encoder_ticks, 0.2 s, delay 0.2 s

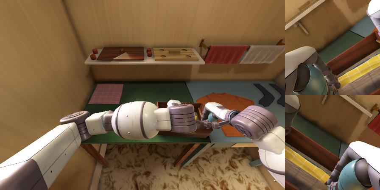R joints 8 54 4 141 31 -77 40, 507 -341 158, 9 0 -100, 99 -5 9, 0, tips 17 48 153, 26 62 154, 6 63 154. L joints 73 13 -78 123 13 -109 80, 522 -163 158, 10 0 -100, -99 8 -10, 0, tips 22 -50 154, 33 -63 155, 6 -60 154. Torso joints 494. Base. Head 0 46. Camera 187 0 682, 70 0 -72, 0 -100 0
2135,2662,2095,3647,2396,1174,2507,0,17,48,153,26,62,154,6,63,154,2876,2199,1158,3448,2196,812,2955,0,22,-50,154,33,-63,155,6,-60,154,494,0,0,2048,2047,2568

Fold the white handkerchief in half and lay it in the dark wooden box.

2171,2634,2036,3587,2353,1216,2490,0,24,76,142,29,44,147,7,56,150,2873,2216,1142,3396,2178,882,2951,0,24,-78,142,28,-44,147,7,-52,150,494,0,0,2048,2047,2568
